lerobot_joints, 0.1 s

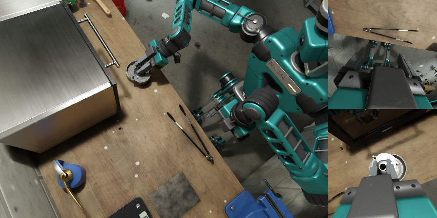R joints 60 73 -54 123 -131 80 -117, 495 -351 94, 66 -18 -73, -27 -96 -1, 24. L joints 105 17 -76 92 -75 107 -101, 409 25 197, 0 0 -100, 0 -100 0, 94. Torso joints 146. Camera 732 3 776, -31 -21 -93, -83 54 15
{"right_j1.pos": 60.5, "right_j2.pos": 73.0, "right_j3.pos": -53.9, "right_j4.pos": 123.0, "right_j5.pos": -130.7, "right_j6.pos": 80.2, "right_j7.pos": -117.4, "right_grip.pos": 26, "left_j1.pos": 104.5, "left_j2.pos": 16.9, "left_j3.pos": -76.0, "left_j4.pos": 91.6, "left_j5.pos": -74.9, "left_j6.pos": 107.3, "left_j7.pos": -101.3, "left_grip.pos": 100, "t1.pos": 146.1}

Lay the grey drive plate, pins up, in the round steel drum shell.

{"right_j1.pos": 58.1, "right_j2.pos": 77.6, "right_j3.pos": -53.9, "right_j4.pos": 123.6, "right_j5.pos": -130.1, "right_j6.pos": 75.7, "right_j7.pos": -117.9, "right_grip.pos": 0, "left_j1.pos": 104.6, "left_j2.pos": 16.9, "left_j3.pos": -76.0, "left_j4.pos": 91.6, "left_j5.pos": -74.9, "left_j6.pos": 107.3, "left_j7.pos": -101.2, "left_grip.pos": 100, "t1.pos": 146.2}
